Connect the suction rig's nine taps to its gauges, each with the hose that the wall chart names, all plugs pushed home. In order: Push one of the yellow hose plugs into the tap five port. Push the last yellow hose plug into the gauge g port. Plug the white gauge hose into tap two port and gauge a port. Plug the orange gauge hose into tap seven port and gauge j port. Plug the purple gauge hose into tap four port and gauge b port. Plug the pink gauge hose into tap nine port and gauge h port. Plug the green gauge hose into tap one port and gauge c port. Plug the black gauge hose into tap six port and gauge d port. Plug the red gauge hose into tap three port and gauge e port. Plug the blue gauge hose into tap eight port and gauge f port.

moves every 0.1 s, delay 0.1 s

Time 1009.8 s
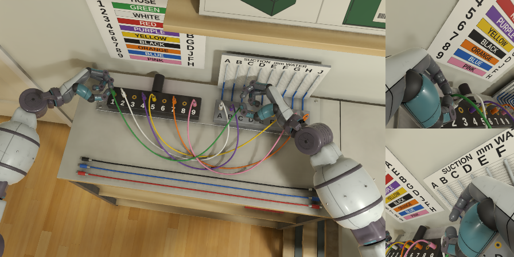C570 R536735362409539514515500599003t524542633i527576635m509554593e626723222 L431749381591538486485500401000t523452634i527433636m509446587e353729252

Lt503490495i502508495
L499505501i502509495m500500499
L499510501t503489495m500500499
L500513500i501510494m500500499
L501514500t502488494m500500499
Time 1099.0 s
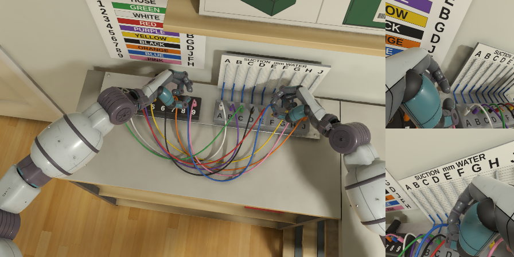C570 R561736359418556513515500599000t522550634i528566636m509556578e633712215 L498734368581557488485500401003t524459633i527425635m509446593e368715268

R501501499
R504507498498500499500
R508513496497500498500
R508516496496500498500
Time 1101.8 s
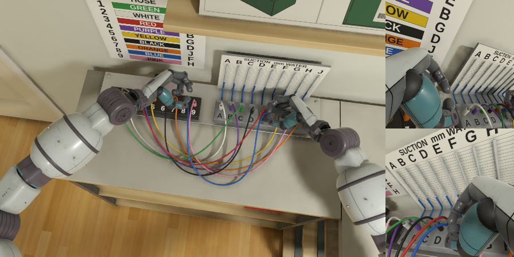C570 R561752358421561509515505599000t522550634i528566636m509556578e632716216 L498734368582556488485500401003t524459633i527425635m509446593e368715267

hold
hold
R502505500
hold
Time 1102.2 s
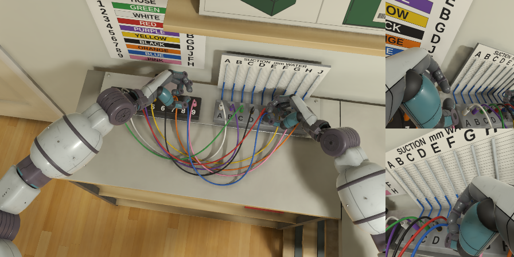C570 R561752358421561509515505599000t522550634i528566636m509556578e631717216 L498734368582556488485500401003t524459633i527425635m509446593e368715267

hold
R503505501
hold
hold
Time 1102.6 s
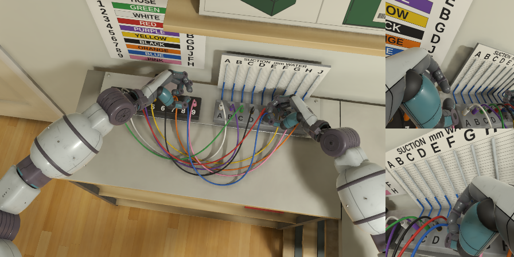C570 R561752358421561509515505599000t522550634i528566636m509556578e631717216 L498734368582556488485500401003t524459633i527425635m509446593e368715267

R504505500
R505504501499500497500
R507502503499500492500
R508501504499500488500
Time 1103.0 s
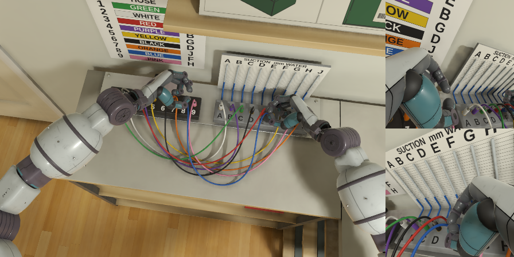C570 R562752358423564509515505599000t522550634i528566636m509556578e631714217 L498734368582556488485500401003t524459633i527425635m509446593e368715267

R508501504499500486500e499478507
R508501504499500484500e498475508
R509501503499500483500
R509502503499500483500
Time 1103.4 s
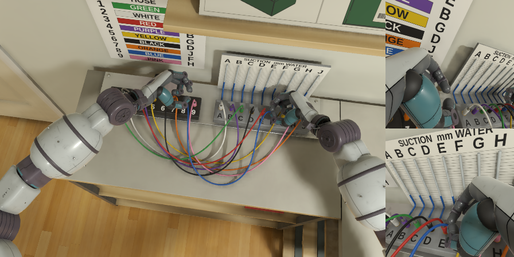C570 R565751359439579508516502599000t522550634i528566636m509556578e631705220 L498734368582556488485500401003t524459633i527425635m509446593e368715267

R506503503499499485500
R504504502499499490500
hold
hold
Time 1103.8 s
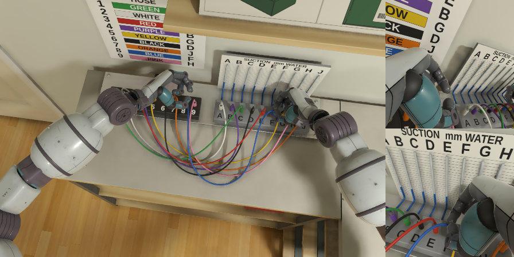C570 R568751360453588507515500599000t522550634i528566636m509556578e630700222 L498734368582556488485500401003t524459633i527425635m509446593e368715268

hold
R500507501
R500512501
R500515501
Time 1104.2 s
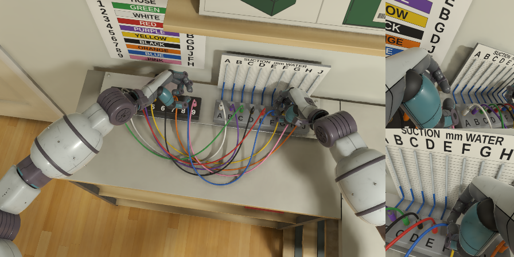C570 R568752360453588507515500599000t522550634i528566636m509556578e629701222 L498734368582556488485500401003t524459633i527425635m509446593e368715267

R501516500
hold
R500513501
R500513500
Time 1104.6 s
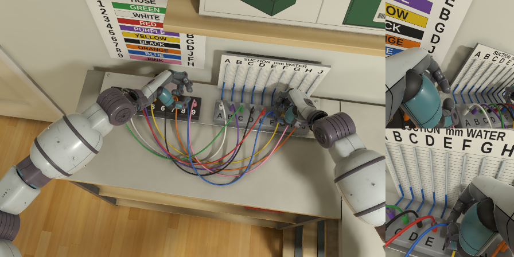C570 R568753360453588507515500599000t522550634i528566636m509556578e629702222 L498734368582556488485500401003t524459633i527425635m509446593e368715267

hold
R500514500
R500515500
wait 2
R500511500
R500506500
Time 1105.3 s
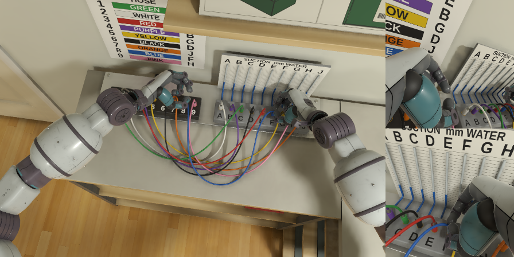C570 R568753360453588507515500599000t522550634i528566636m509556578e629702222 L498734367582556488485500401003t524459633i527425635m509446593e368715267

R500503500
R500501500
R500500500
hold
